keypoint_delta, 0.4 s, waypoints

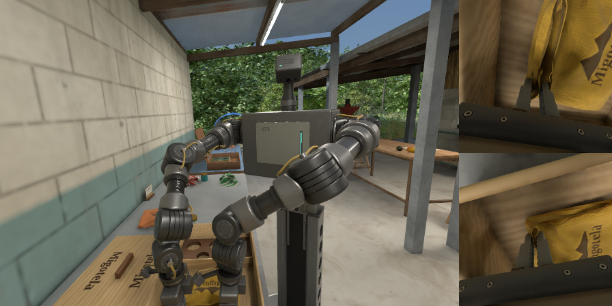R -166 559 526, 8 99 10, 3 -11 99, 7. L -32 560 523, -6 99 10, 2 -10 99, 14. Base. Camera 602, -1 19 98, 100 5 0

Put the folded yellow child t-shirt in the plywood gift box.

R499499493499503468500499525 L499498492502499517501502478 B500500500
